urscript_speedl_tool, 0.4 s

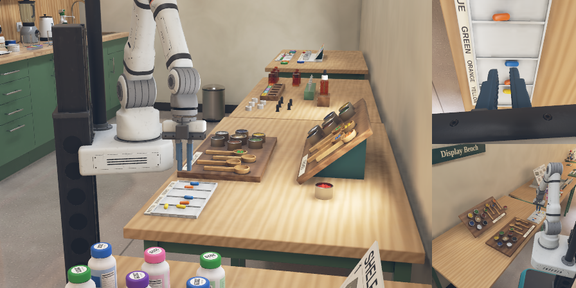R -86 452 1450, -1 99 -13, 99 -1 -10, 14. Base. Camera 541, 0 26 97, 100 1 0

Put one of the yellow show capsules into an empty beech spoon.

speedl(in_tool([-0.192, -0.075, 0.076, -0.01, 0.26, -0.06]), a=5)
rq_move(223)
set_base([0.000, 0.000, 0.000])
